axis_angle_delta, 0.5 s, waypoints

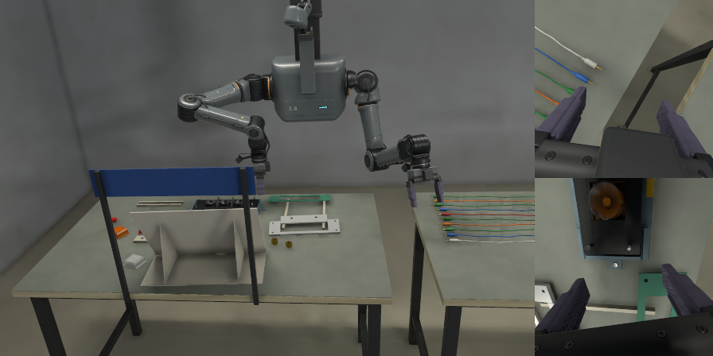R 295 -213 90, 12 0 -99, -98 -16 -12, 94. L 554 435 150, 39 15 -91, 34 -94 0, 94. Base. Camera 2129 103 958, -90 -14 -40, -12 99 -7

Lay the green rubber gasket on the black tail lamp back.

right position: -0.7 2.7 0.0; rotation: 0.14 -0.09 -0.99 18.3
left position: 0.0 0.0 0.0; rotation: -0.82 0.32 -0.47 0.1
